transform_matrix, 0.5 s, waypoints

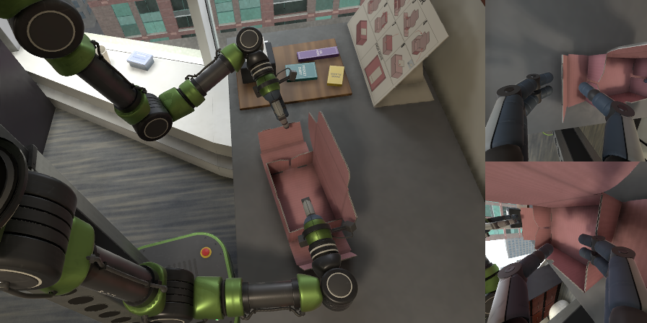R 520 -79 888, 14 76 -63, 17 -65 -74, 39, tips 0 -28 146, 12 27 147, -12 27 147. L 532 223 905, 24 -35 -91, -7 -94 34, 39, tips 0 28 145, 12 -28 147, -12 -28 147. Base. Camera 358 -465 1789, 2 55 -84, 97 -22 -11
right matrix: 0.976 0.169 0.141 0.520 0.001 -0.646 0.764 -0.079 0.220 -0.745 -0.630 0.888; gripper: 0.039; thumb: 0.000 -0.028 0.146; index: 0.012 0.027 0.147; middle: -0.012 0.027 0.147
left matrix: 0.968 -0.067 0.242 0.532 0.022 -0.937 -0.348 0.223 0.250 0.342 -0.906 0.905; gripper: 0.039; thumb: 0.000 0.028 0.145; index: 0.012 -0.028 0.147; middle: -0.012 -0.028 0.147
base: 0.000 0.000 0.000

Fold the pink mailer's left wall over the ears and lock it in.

right matrix: 0.977 0.164 0.136 0.516 0.001 -0.641 0.768 -0.079 0.213 -0.750 -0.626 0.881; gripper: 0.054; thumb: 0.000 -0.028 0.145; index: 0.012 0.036 0.148; middle: -0.012 0.048 0.148
left matrix: 0.996 -0.002 0.093 0.539 0.044 -0.872 -0.488 0.270 0.082 0.490 -0.868 0.861; index: 0.012 -0.027 0.146
